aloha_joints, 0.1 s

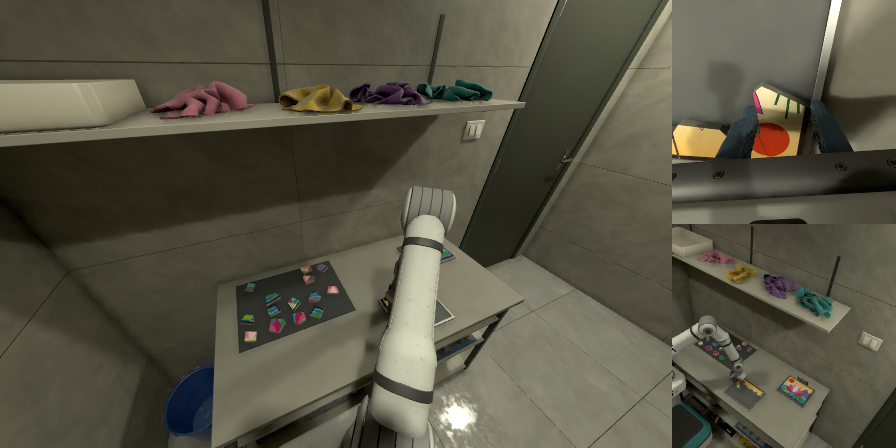R joints 42 48 111 1 21 -52, 426 -326 29, 0 0 -100, -17 99 0, 50. Torso joints 484. Base. Camera 5 115 824, 76 -32 -56, -39 -92 0
[0.731, 0.836, 1.939, 0.017, 0.365, -0.916, 0.46, 0.484, 0.000, 0.000, 0.000]

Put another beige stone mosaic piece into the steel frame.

[0.730, 0.839, 1.937, 0.017, 0.364, -0.916, 0.59, 0.484, 0.000, 0.000, 0.000]
